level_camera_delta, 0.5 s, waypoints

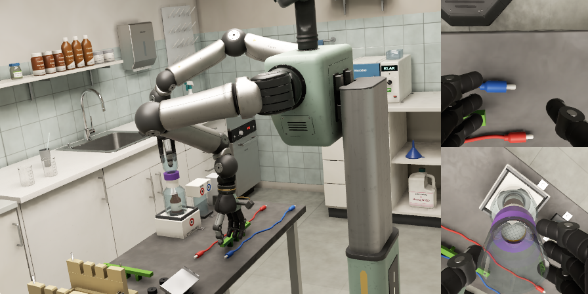R -246 507 1929, 1 100 0, -18 0 98, 54, tips 0 -38 145, 23 29 147, 0 34 147, -23 29 147. L -53 710 1642, -8 99 -10, -57 -13 -81, 61, tips 0 40 145, 23 -38 146, 0 -39 146, -23 -38 147. Base. Camera 792, -3 24 97, 99 11 0

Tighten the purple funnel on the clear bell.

R500505500500500500497t500504499i500493500m500497499r500494500 L499499500500499499499t500500500i500500500m500500500r500500500 B500500500
